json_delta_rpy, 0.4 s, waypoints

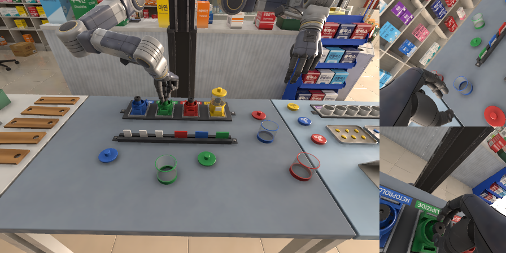R 356 -59 78, -1 0 -100, -96 27 0, 23, tips 15 29 124, 24 67 125, 7 66 125, -10 40 66, -22 39 59. L 425 374 202, 0 0 -100, -93 36 0, 29, tips 15 -25 125, 23 -69 126, 6 -69 125, -10 -40 66, -21 -39 60. Base. Camera 982 36 445, -77 1 -64, 0 100 2

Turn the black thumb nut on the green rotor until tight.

{"right": {"position": {"x": -0.9, "y": -1.1, "z": -1.4}, "rotation": {"roll": -0.1, "pitch": -0.2, "yaw": 1.7}, "grip": 0.05, "thumb": {"thumb_x": 0.9, "thumb_y": 11.6, "thumb_z": -2.7}, "index": {"index_x": -1.0, "index_y": -5.0, "index_z": -0.9}, "middle": {"middle_x": 0.0, "middle_y": -4.7, "middle_z": -1.5}, "ring": {"ring_x": 0.0, "ring_y": 0.0, "ring_z": -2.1}, "little": {"little_x": 1.0, "little_y": 0.2, "little_z": -2.1}}, "left": {"position": {"x": -0.1, "y": -0.5, "z": 0.3}, "thumb": {"thumb_x": 0.2, "thumb_y": 0.1, "thumb_z": -0.1}, "index": {"index_x": 0.0, "index_y": -0.1, "index_z": 0.0}, "middle": {"middle_x": 0.0, "middle_y": 0.4, "middle_z": 0.1}, "ring": {"ring_x": -0.1, "ring_y": -0.1, "ring_z": -0.6}, "little": {"little_x": 0.5, "little_y": -0.1, "little_z": -0.3}}, "base": {"forward": -0.2, "left": 0.1, "turn_left": 0.0}}
